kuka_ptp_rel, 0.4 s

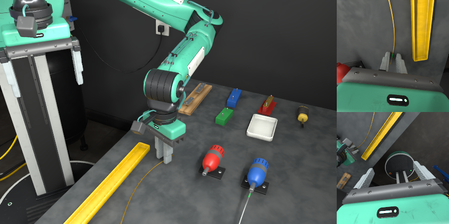R joints 95 13 -87 101 -84 93 -92, 499 48 1117, 0 0 -100, 0 -100 0, 110. L joints 50 51 -67 104 64 -87 -25, 542 283 868, 0 0 -100, -96 -27 0, 18. Torso joints 710. Camera 1092 18 1403, -75 38 -55, 45 89 0

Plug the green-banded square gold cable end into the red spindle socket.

R: PTP_REL {A1 -0.01, A2 -0.01, A3 -0.01, A4 -0.05, A5 0.00, A6 0.00, A7 -0.04}
L: PTP_REL {A1 -0.30, A2 -0.22, A3 -0.16, A4 -0.45, A5 -0.33, A6 0.42, A7 -0.14}
